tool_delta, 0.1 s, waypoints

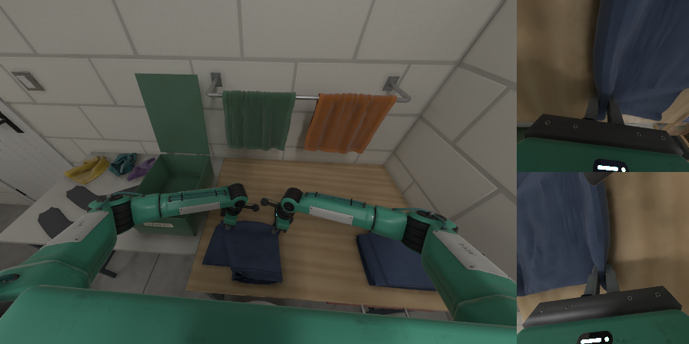R 69 736 345, -27 96 -9, 7 12 99, 11. L -135 734 362, -27 96 -10, -8 -13 -99, 15. Base. Camera 1555, 0 73 69, 100 0 0

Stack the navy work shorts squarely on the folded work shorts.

R498501502500500499496 L500499503500500500493 B500500500
